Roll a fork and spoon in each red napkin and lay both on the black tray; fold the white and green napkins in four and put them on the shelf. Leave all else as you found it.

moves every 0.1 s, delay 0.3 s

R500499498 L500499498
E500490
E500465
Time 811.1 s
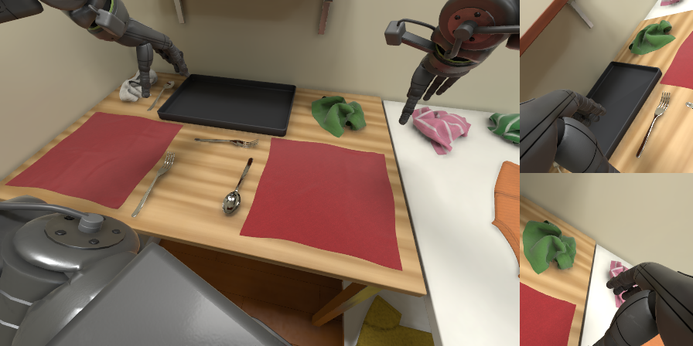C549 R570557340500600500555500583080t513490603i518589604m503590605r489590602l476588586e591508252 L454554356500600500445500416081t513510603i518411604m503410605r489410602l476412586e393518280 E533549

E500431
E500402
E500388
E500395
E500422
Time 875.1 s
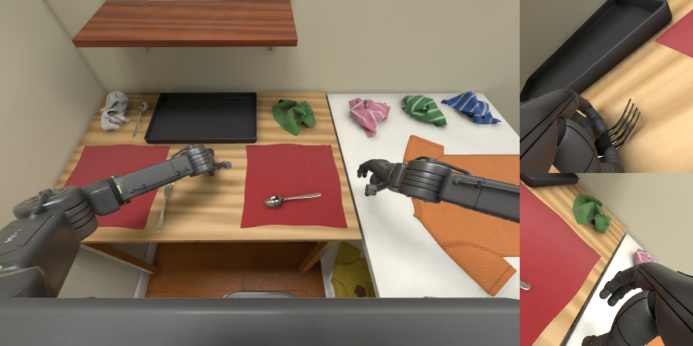C557 R574633327500600500500500600045t513510605i520568605m505568605r492534555l482533550e627560257 L459664361500600500515500401010t514477590i515445591m505463555r492466550l482467545e411594287 E500557

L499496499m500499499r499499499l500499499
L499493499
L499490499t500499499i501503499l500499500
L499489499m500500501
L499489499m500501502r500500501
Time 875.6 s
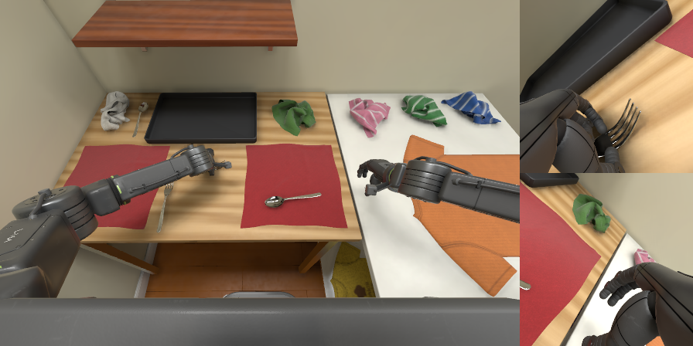C557 R574633327500600500500500600045t513510605i520568605m505568605r492534555l482533550e627560257 L459663360500600500515500401011t514477590i515445591m505462554r491465549l482466544e410594287 E500557

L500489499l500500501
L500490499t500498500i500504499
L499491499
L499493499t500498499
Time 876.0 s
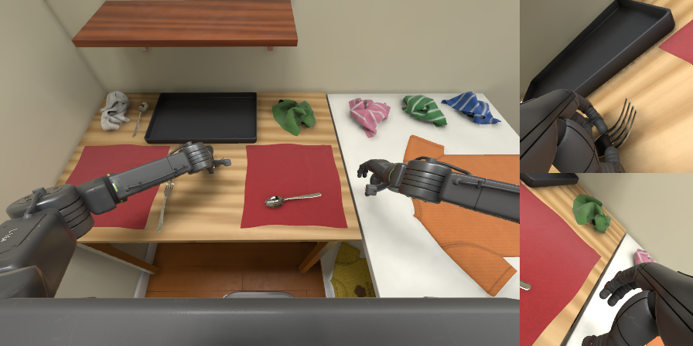C557 R574632327500600500500500600045t513510605i520568605m505568605r492534555l482533550e627560257 L459660360500600500515500401010t514477590i515445591m505463555r491465549l482466545e409593287 E500557

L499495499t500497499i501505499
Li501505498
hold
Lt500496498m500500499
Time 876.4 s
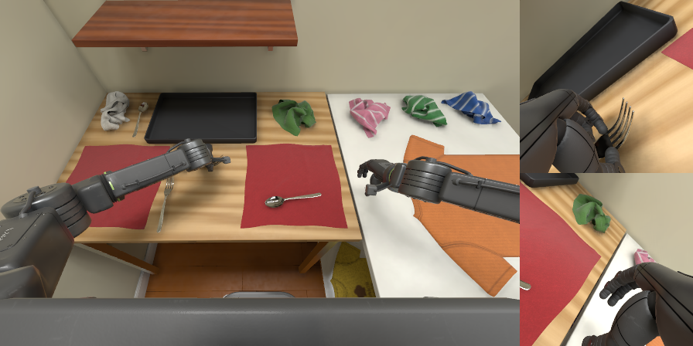C557 R574633327500600500500500600045t513510605i520568605m505568605r492534555l482533550e627560257 L459657360500600500515500401010t514477591i515446592m505463556r491465550l482466545e408592287 E500557

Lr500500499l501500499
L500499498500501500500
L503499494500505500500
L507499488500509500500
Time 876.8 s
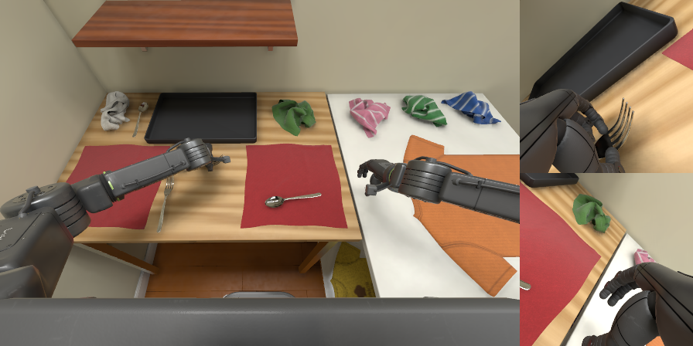C557 R574633327500600500500500600045t513510605i520568605m505568605r492534555l482533550e627560257 L459656360500600500515500401010t514477591i515446592m505463555r491465550l482466545e408592287 E500557

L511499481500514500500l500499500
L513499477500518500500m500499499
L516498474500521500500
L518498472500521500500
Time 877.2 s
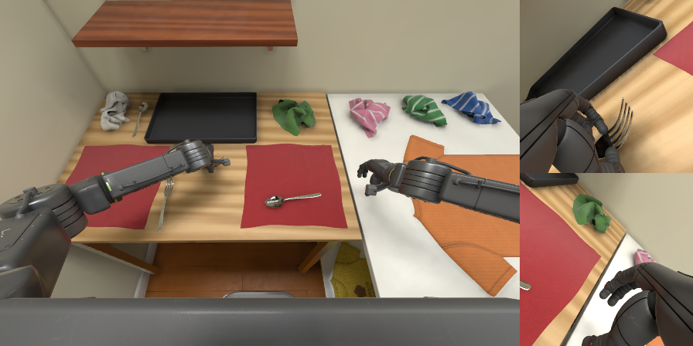C557 R574633327500600500500500600045t513510605i520568605m505568605r492534555l482533550e627560257 L460656358500600500509500400010t514477591i515446592m505463555r491465549l482466544e407592286 E500557

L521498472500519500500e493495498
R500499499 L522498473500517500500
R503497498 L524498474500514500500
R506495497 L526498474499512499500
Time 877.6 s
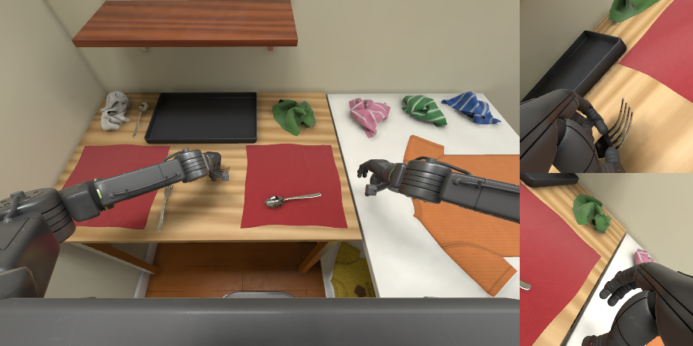C557 R574633327500600500500500600045t513510605i520568605m505568605r492534555l482533550e627560257 L466656350500600500485500401011t514477591i515446592m505462554r491465549l482465544e404591284 E500557

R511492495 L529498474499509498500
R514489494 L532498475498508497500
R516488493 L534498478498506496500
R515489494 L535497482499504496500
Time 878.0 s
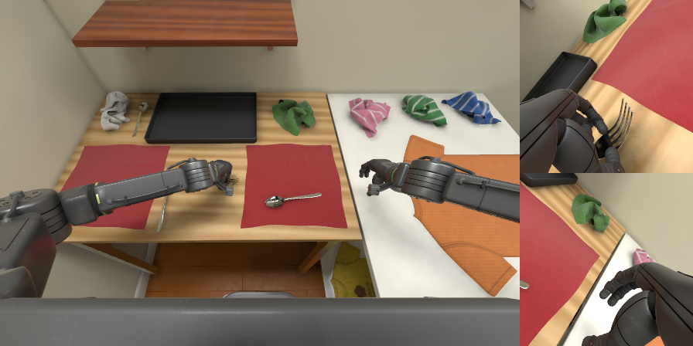C557 R575632326500600500500500600045t513510605i520568605m505568605r492534555l482533550e627559256 L475655341500600500468500405011t514477591i515446592m505462554r491465549l482465544e403591283 E500557

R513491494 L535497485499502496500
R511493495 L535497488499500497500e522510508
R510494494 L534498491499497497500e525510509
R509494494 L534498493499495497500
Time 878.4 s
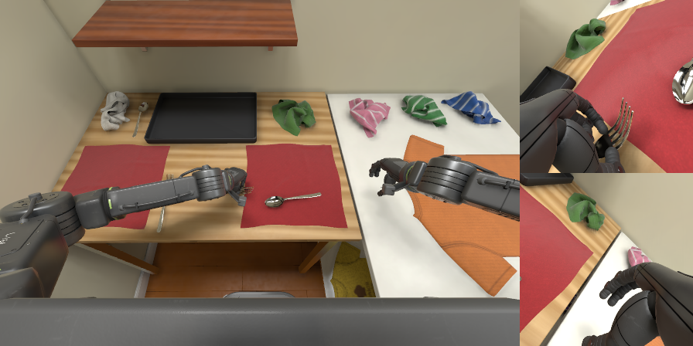C557 R581628324500600500500500600045t513510605i520568605m505568605r492534555l482533550e629556250 L487655334504600498462500407011t514477591i515446592m505462554r491465549l482465544e407594284 E500557

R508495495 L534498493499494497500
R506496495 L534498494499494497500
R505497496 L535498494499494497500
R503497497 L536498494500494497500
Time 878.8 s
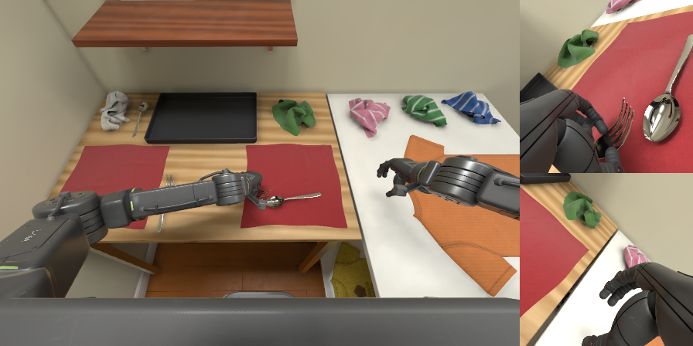C557 R585626323500600500500500600045t513510605i520568605m505568605r492534555l482533550e630553245 L501654330508600497466500406011t514477591i515446592m505462554r491465549l482465544e417599287 E500557

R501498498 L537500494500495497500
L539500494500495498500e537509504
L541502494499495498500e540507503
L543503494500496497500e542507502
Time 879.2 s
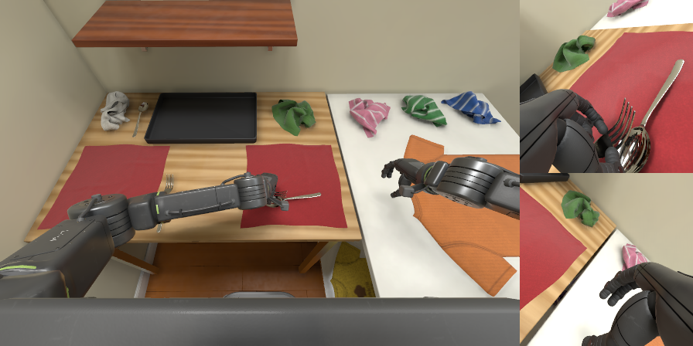C557 R586625322500600500500500600045t513510605i520568605m505568605r492534555l482533550e630552243 L513654329512599497473500404011t514477591i515446592m505462554r491465549l482465544e428604288 E500557

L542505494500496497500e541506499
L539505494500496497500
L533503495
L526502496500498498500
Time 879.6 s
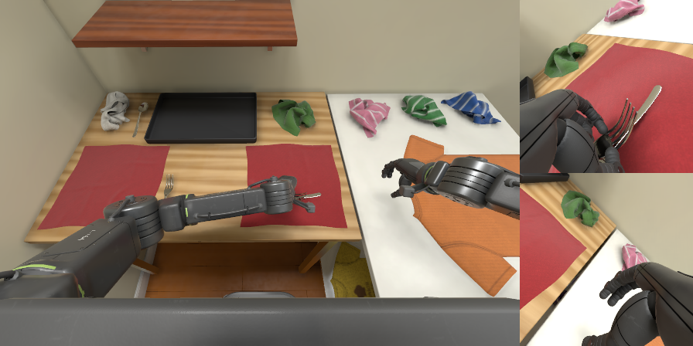C557 R586625322500600500500500600045t513510605i520568605m505568605r492534555l482533550e630552243 L528655327514599497478500402011t514477591i515446592m505462554r491465549l482465544e442606288 E500557

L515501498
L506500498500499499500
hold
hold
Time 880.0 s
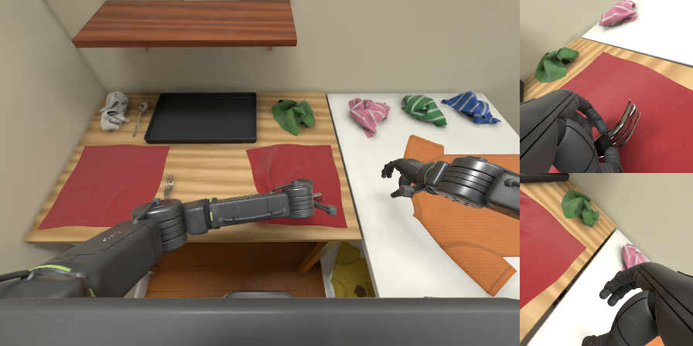C557 R586625322500600500500500600045t513510605i520568605m505568605r492534555l482533550e629553243 L538657326516599497481500402011t514477591i515446592m505462554r491465549l482465544e452607287 E500557

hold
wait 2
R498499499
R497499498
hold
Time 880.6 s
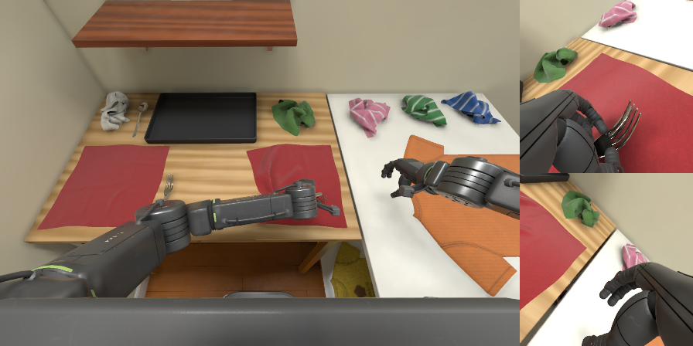C557 R586625322500600500500500600045t513510605i520568605m505568605r492534555l482533550e629552243 L539657326517599497481500402011t514477591i515446592m505462554r491465549l482465544e453607287 E500557

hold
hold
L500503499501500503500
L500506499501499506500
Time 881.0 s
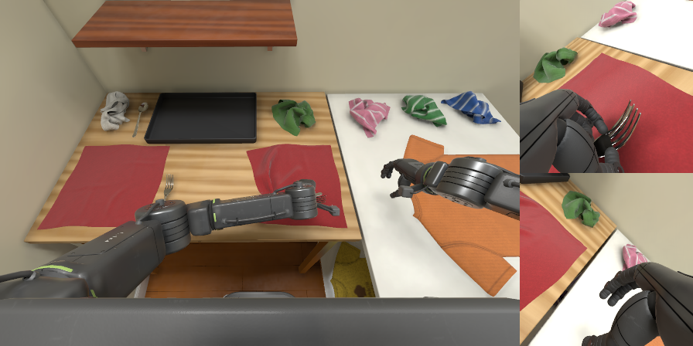C557 R585625322500600500500500600045t513510605i520568605m505568605r492534555l482533550e630553243 L539657326517599497481500402011t514477591i515446592m505462554r491465549l482465544e453607287 E500557

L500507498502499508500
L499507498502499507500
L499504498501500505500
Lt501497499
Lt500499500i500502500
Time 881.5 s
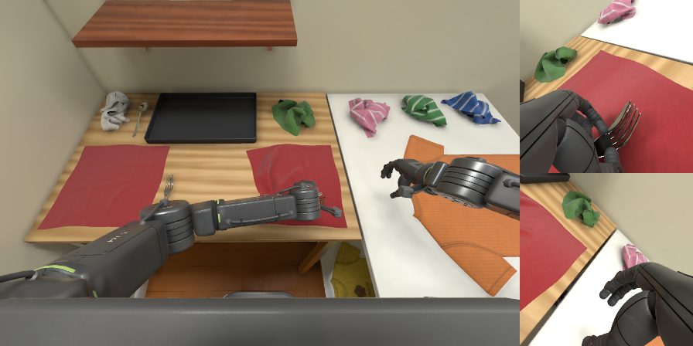C557 R585625322500600500500500600045t513510605i520568605m505568605r492534555l482533550e629553243 L539659326510599498482500402011t514477591i515446592m505462554r491465549l482465544e456607287 E500557

Lt500501500i500499500
Lt500502500i500498500
Lt500502500i500497500
Lt500503500i500496500m500500501r500500501l500500501
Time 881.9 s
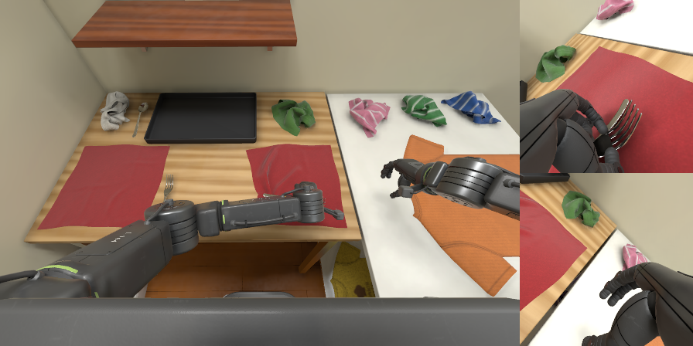C557 R585625322500600500500500600045t513510605i520568605m505568605r492534555l482533550e629553244 L539660325506600499482500402011t514477591i515446592m505462554r491465549l482465544e457607287 E500557

Lt500503500i499495500m500501504r500500502l500502502
Li499497499m500500505r500500503l500501502
Lm500500505r500500503
Lm500500504r500500503l501500501
